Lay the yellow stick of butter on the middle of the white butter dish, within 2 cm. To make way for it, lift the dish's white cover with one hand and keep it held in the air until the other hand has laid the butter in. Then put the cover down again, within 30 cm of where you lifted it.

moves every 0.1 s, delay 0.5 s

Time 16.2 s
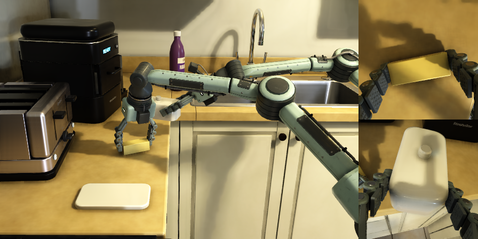C522 R494600528421554528533500594074e627563524 L468618499485594531590500544082e558567454

L497483454499509499500
L495488449499510500500e494482482
L495491447500510500500e492482480
L495493446500511499500e489485479
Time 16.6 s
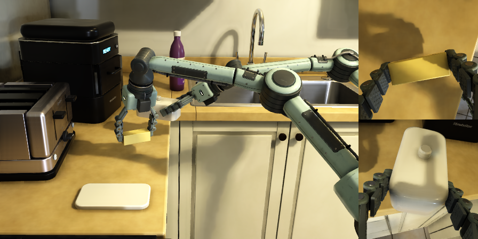C522 R494600528421554528533500594074e627563524 L469607493485594531591500542081e560563452

L495494446499511500500e487488479
L495496446499511500500e487489478
L495497447499510500500e485490476
L495499452500509500500
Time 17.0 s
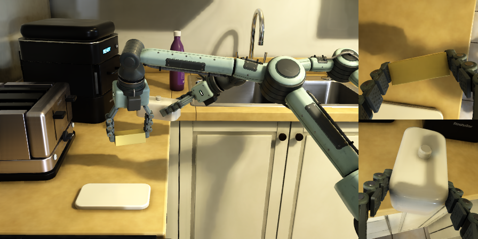C522 R494600528421554528533500594074e627563524 L467600469491594533596500527081e557553443

L496500460500508500500
L498500472499506500500
L499499484499503500500
L500500493
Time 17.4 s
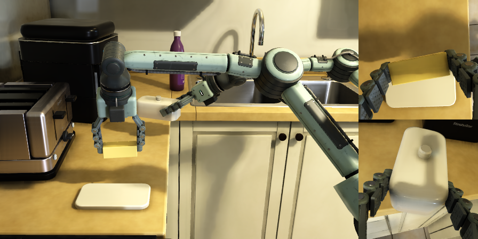C522 R494600528421554528533500594074e627563524 L465598448496594534599500512081e553548436

hold
hold
L500499501
L500500501
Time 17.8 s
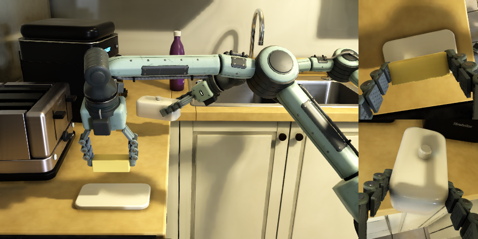C522 R494600528421554528533500594074e627563524 L463598432500594534600500501081e547546427

L500504502
L500509503
L500517506
L500524509501501500500
